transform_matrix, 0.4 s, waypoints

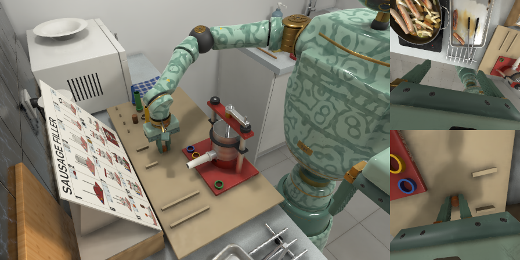R 537 -271 75, 0 0 -100, 100 0 0, 19. L 477 324 412, 0 0 -100, 0 -100 0, 110. Base. Camera 741 336 730, -35 -65 -67, -88 48 -1
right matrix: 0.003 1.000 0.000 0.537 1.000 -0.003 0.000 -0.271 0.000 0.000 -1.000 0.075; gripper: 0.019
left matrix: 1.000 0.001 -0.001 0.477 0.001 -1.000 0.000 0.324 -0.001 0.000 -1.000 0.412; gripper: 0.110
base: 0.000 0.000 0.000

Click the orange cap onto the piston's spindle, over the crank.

right matrix: 0.093 0.996 -0.001 0.492 0.996 -0.093 0.006 -0.234 0.006 -0.001 -1.000 0.219; gripper: 0.000
left matrix: 1.000 0.001 0.000 0.477 0.001 -1.000 0.000 0.324 0.000 0.000 -1.000 0.412
